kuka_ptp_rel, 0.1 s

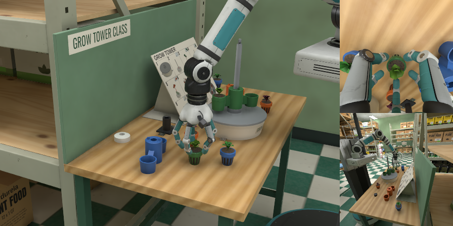R joints -60 55 91 0 34 68, 345 495 63, 0 0 -100, 99 -14 0, 63, tips 0 -41 146, 37 -12 146, 23 32 146, -23 31 146, -38 -13 146. Torso joints 713. Base. Camera -341 1500 655, 58 -73 -37, -78 -62 2

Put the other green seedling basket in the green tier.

PTP_REL {A1 0.00, A2 0.39, A3 -0.18, A4 0.00, A5 -0.21, A6 -0.01}
GRIP(61.6)
SET_thumb({thumb_x 0.0, thumb_y -3.8, thumb_z 1.7})
SET_index({index_x 6.5, index_y -2.2, index_z 2.3})
SET_middle({middle_x 3.8, middle_y 6.0, middle_z 2.3})
SET_ring({ring_x -4.4, ring_y 6.1, ring_z 2.3})
SET_little({little_x -6.5, little_y -2.2, little_z 2.3})
